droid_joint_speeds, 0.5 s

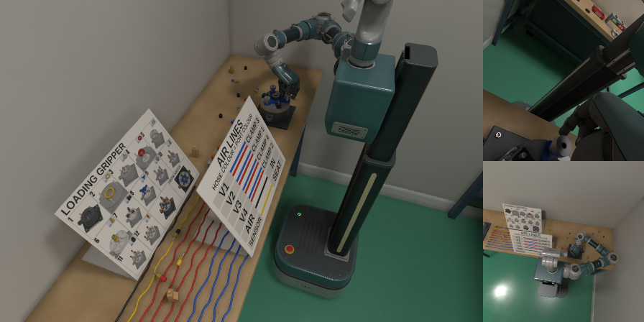R joints 74 64 -76 127 121 -103 -104, 285 -184 119, -1 4 -100, -99 17 2, 17, tips 14 25 125, 15 70 126, 6 44 69, -10 40 61, -22 40 54. Torso joints 656. Base. Camera 94 901 884, 23 -64 -73, -94 -34 0

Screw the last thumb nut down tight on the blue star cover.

[0.03, 0.00, 0.02, -0.03, -0.02, -0.07, 0.01, 1.00, 0.003, 0.027, -0.007, 0.004, -0.024, -0.006, 0.000, -0.002, 0.002, 0.000, -0.001, 0.001, 0.001, -0.001, 0.000, 0.000, 0.000, 0.000, 0.000]
